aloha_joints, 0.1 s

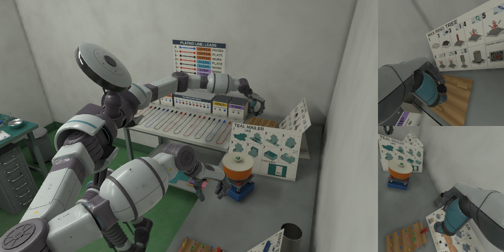R joints 122 76 -93 132 83 -63 31, 546 -241 404, 0 0 -100, 87 50 0, 44, tips 21 26 153, 34 90 155, 9 91 155. L joints 88 73 -79 58 76 -46 22, 728 853 198, 0 1 -100, -86 -52 -1, 24, tips 22 -35 153, 33 -80 154, 8 -79 155. Torso joints 524. Base. Camera 648 -963 1127, -20 84 -51, 98 21 -3
[1.531, 1.272, -1.373, 1.009, 1.318, -0.803, 0.380, 0.20, 0.022, -0.035, 0.153, 0.033, -0.080, 0.154, 0.008, -0.079, 0.155, 2.125, 1.320, -1.627, 2.306, 1.442, -1.103, 0.533, 0.37, 0.021, 0.026, 0.153, 0.034, 0.090, 0.155, 0.009, 0.091, 0.155, 0.524, 0.000, 0.000, 0.000]

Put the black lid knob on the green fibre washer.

[1.591, 1.314, -1.343, 1.125, 1.242, -0.924, 0.476, 0.08, 0.023, -0.051, 0.149, 0.032, -0.072, 0.152, 0.008, -0.070, 0.152, 2.125, 1.321, -1.627, 2.307, 1.442, -1.103, 0.533, 0.38, 0.021, 0.025, 0.153, 0.034, 0.091, 0.155, 0.009, 0.091, 0.155, 0.523, 0.000, 0.000, 0.000]
